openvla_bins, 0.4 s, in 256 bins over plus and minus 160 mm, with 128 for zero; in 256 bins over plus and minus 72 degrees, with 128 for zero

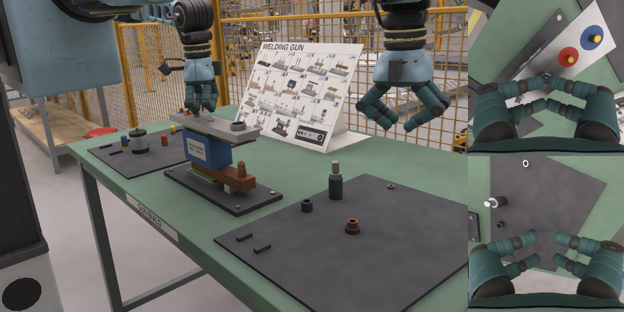R 271 -39 689, 9 94 33, 80 13 -58, 18, tips 19 -17 109, 19 17 109, -19 17 109, -19 -16 109. L -67 -91 972, 8 94 33, 13 -34 93, 3, tips 19 10 109, 19 -10 108, -19 -6 108, -19 6 107. Base. Camera 381, -9 -94 -33

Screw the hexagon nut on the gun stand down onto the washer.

128 128 128 128 128 128 41 128 128 128 128 128 128 128 128 128 128 128 128 120 132 119 136 211 158 0 128 126 127 128 130 127 128 130 126 128 126 126 128 128 128
